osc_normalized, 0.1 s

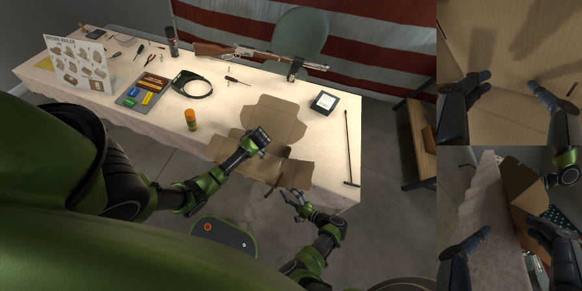R 434 -190 728, 44 89 8, 9 -13 99, 58, tips 0 -39 146, 12 35 146, -12 38 146. L 544 19 772, 23 -34 -91, 14 94 -31, 60, tips 0 39 146, 12 -38 147, -12 -38 147. Base. Head 24 60. Camera 91 26 1563, 46 20 -87, 41 -91 0

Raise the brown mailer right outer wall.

[0.007, 0.049, 0.055, -0.051, -0.036, 0.042, 0.04, 0.000, 0.000, 0.000, 0.000, 0.000, 0.000, 0.000, 0.000, 0.000, 0.000, 0.000, 0.000, 0.000, 0.000, 0.000, -0.13, 0.000, 0.000, 0.000, 0.000, 0.000, 0.000, 0.000, 0.000, 0.000, 0.000, 0.000, 0.000, 0.000, 0.000]
